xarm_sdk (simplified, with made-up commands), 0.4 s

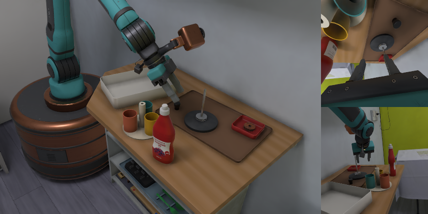R 818 89 811, 51 32 -80, -54 84 0, 52. Camera 1363 -460 1287, -62 54 -57, 65 76 2
arm.set_servo_cartesian([818.4, 88.9, 810.7, -179.8, 36.7, -147.4])
arm.set_gripper_position(405)

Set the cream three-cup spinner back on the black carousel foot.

arm.set_servo_cartesian([763.3, -1.7, 817.3, -179.8, 21.7, -145.4])
